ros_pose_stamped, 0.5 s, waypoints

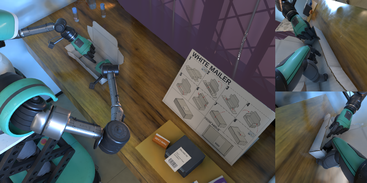R 472 -74 15, 28 -2 -96, 8 100 0, 5, tips 14 30 125, 17 50 122, 6 50 67, -10 43 54, -22 41 51. L 492 88 16, 34 -3 -94, 1 100 -3, 45, tips 12 -7 123, 15 -91 125, 6 -44 74, -10 -40 66, -21 -39 59. Base. Camera -26 -786 1185, 39 39 -84, 70 -71 0
right_pose: {position: {x: 0.4716, y: -0.0736, z: 0.0152}, orientation: {x: 0.041, y: 0.989, z: -0.005, w: 0.140}}
right_gripper: {position: 0.0053}
right_thumb: {thumb_x: 0.0136, thumb_y: 0.0295, thumb_z: 0.1249}
right_index: {index_x: 0.0173, index_y: 0.0499, index_z: 0.1217}
right_middle: {middle_x: 0.0063, middle_y: 0.0499, middle_z: 0.0669}
right_ring: {ring_x: -0.0102, ring_y: 0.0431, ring_z: 0.0540}
right_little: {little_x: -0.0222, little_y: 0.0414, little_z: 0.0513}
left_pose: {position: {x: 0.4922, y: 0.0876, z: 0.0156}, orientation: {x: 0.003, y: 0.985, z: -0.014, w: 0.172}}
left_gripper: {position: 0.0452}
left_thumb: {thumb_x: 0.0121, thumb_y: -0.0071, thumb_z: 0.1231}
left_index: {index_x: 0.0149, index_y: -0.0909, index_z: 0.1254}
left_middle: {middle_x: 0.0060, middle_y: -0.0437, middle_z: 0.0744}
left_ring: {ring_x: -0.0096, ring_y: -0.0404, ring_z: 0.0659}
left_little: {little_x: -0.0211, little_y: -0.0392, little_z: 0.0593}
base: {forward: 0.0000, left: 0.0000, turn_left: 0.000}

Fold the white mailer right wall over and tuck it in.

right_pose: {position: {x: 0.4657, y: -0.0770, z: -0.0009}, orientation: {x: 0.037, y: 0.998, z: 0.001, w: 0.058}}
right_gripper: {position: 0.0000}
right_thumb: {thumb_x: 0.0152, thumb_y: 0.0400, thumb_z: 0.1227}
right_index: {index_x: 0.0164, index_y: 0.0546, index_z: 0.1235}
right_middle: {middle_x: 0.0066, middle_y: 0.0474, middle_z: 0.0667}
right_ring: {ring_x: -0.0102, ring_y: 0.0430, ring_z: 0.0568}
right_little: {little_x: -0.0215, little_y: 0.0412, little_z: 0.0518}
left_pose: {position: {x: 0.4909, y: 0.0877, z: -0.0025}, orientation: {x: 0.008, y: 0.987, z: -0.007, w: 0.160}}
left_gripper: {position: 0.0517}
left_thumb: {thumb_x: 0.0179, thumb_y: -0.0012, thumb_z: 0.1236}
left_index: {index_x: 0.0199, index_y: -0.0929, index_z: 0.1254}
left_middle: {middle_x: 0.0060, middle_y: -0.0437, middle_z: 0.0745}
left_ring: {ring_x: -0.0105, ring_y: -0.0398, ring_z: 0.0665}
left_little: {little_x: -0.0207, little_y: -0.0392, little_z: 0.0588}
